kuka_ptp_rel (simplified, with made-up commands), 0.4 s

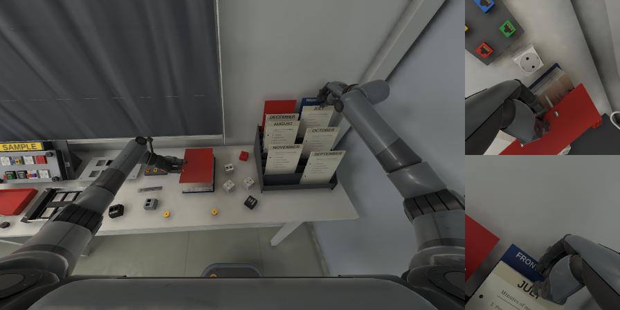R joints 33 55 -19 84 43 -42 20, 753 -402 338, 42 2 -91, 91 3 42, 15, tips 17 31 123, 25 63 124, 6 62 124, -14 63 121. L joints 27 38 -19 60 96 -77 82, 595 239 92, 5 -100 -5, -9 -5 99, 0, tips 17 -41 123, 24 -53 124, 6 -53 123, -13 -51 121. Torso joints 721. Base. Head 0 50. Camera 127 0 721, 64 0 -77, 0 -100 0

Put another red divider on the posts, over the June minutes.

R: PTP_REL {A1 -0.68, A2 -0.17, A3 -0.08, A4 -0.34, A5 0.54, A6 1.10, A7 -0.95}
R: GRIP(14.9)
L: PTP_REL {A1 -0.74, A2 0.78, A3 -0.80, A4 2.58, A5 -1.55, A6 1.00, A7 1.91}
L: GRIP(0.2)
L: SET_thumb({thumb_x -0.1, thumb_y 2.5, thumb_z 2.3})
L: SET_index({index_x 0.5, index_y -2.5, index_z 1.5})
